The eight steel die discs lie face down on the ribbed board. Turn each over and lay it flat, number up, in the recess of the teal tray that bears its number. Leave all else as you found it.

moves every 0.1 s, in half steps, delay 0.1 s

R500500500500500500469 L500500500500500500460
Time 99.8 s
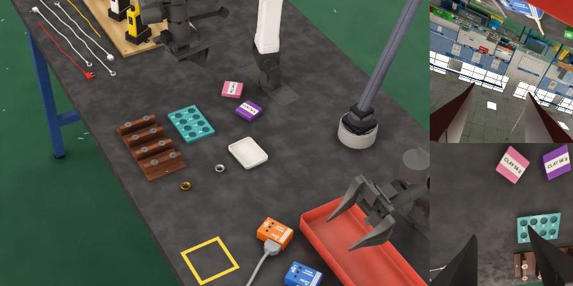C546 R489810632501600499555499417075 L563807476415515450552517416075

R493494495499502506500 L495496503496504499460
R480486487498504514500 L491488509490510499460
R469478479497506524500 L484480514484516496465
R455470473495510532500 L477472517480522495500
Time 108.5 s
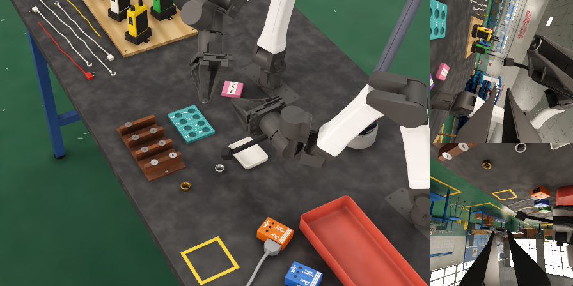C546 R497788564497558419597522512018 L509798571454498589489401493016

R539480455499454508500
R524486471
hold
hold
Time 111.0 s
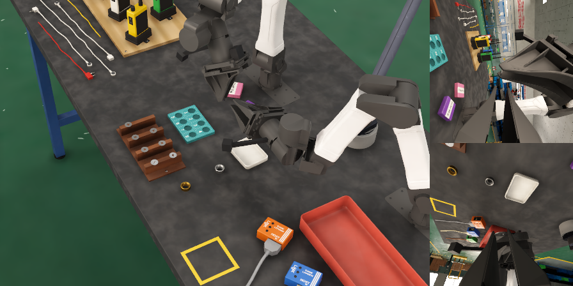C546 R506795574528586456551525582018 L510799571454498589527404512016

hold
hold
R507500497499502506500
R511502494
R520504489499502508500
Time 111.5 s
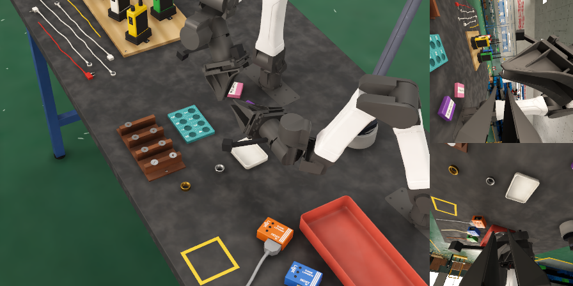C546 R506795574527585456551526582018 L510799571454498589527404512016

R524504487499502508500
R526504490499500508500
R521502493499500508500
R513500496
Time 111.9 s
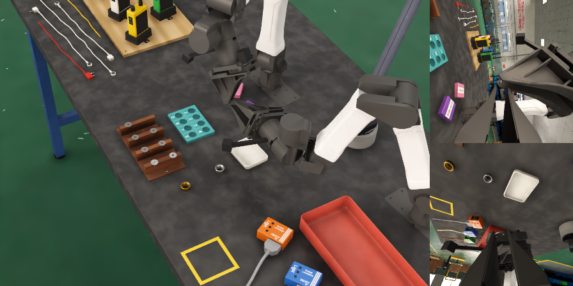C546 R510796572526586457549527583018 L510799571454498589527404512016

hold
R502498500
hold
hold
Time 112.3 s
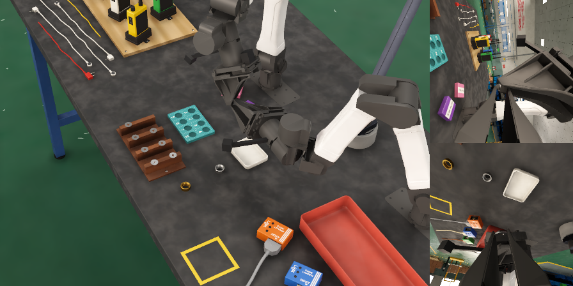C546 R511796572525587457549527583018 L510799571454498589527404512016

hold
L503518496498500500485
hold
hold
hold
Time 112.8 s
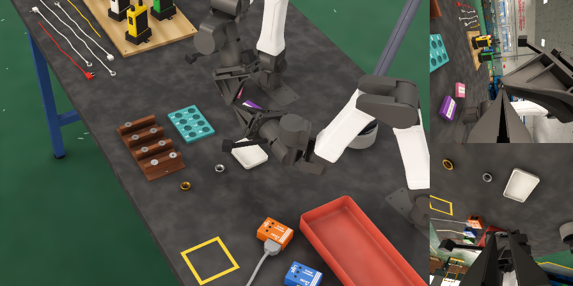C546 R512796572525586457549527583018 L510800570454499589526404512000

R502498502499500504516
hold
hold
hold
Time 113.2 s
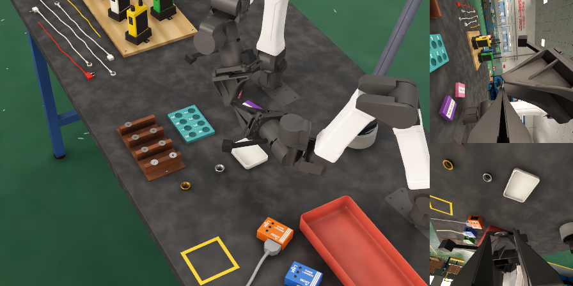C546 R511796572525587457549527583034 L510800570454499589526404512000

R497492504
R489482506495502505500
R483476506493508503500 L499508496503500496500
R479478505488518500500 L493498495508502487500
R479480505482530495500 L490494497522502461500
R481484503477542491500 L488492496542502421500
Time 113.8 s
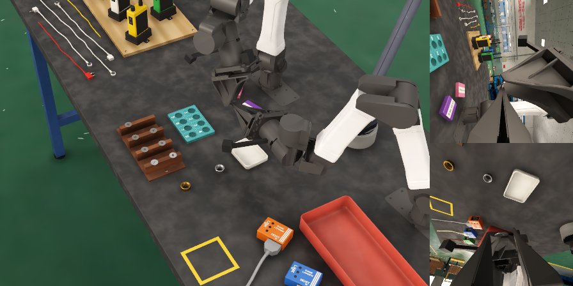C546 R510796573524587456551527582034 L510800570454499589526404512000

R485490506474548486500 L488490496561504386500
R487494508474552484500 L490482497573504361500
R483494508476552486500 L494474497583504346500
R480490511475554490500 L498476498586504337500
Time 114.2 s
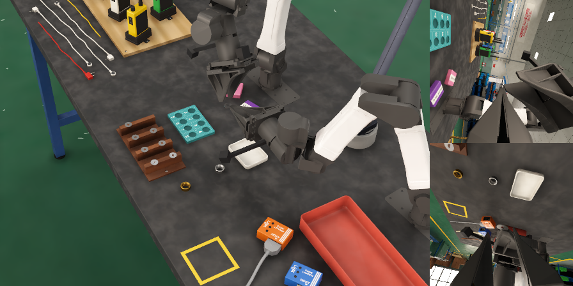C546 R508795575518582446565531569034 L508802570454499589490401493000

R480490515477556493500 L502484498588504329500
R483492520477558495500 L508494501588506323500
R487496520477560495500 L512496502589508321500
R491500521479560495500 L514494502591508321500
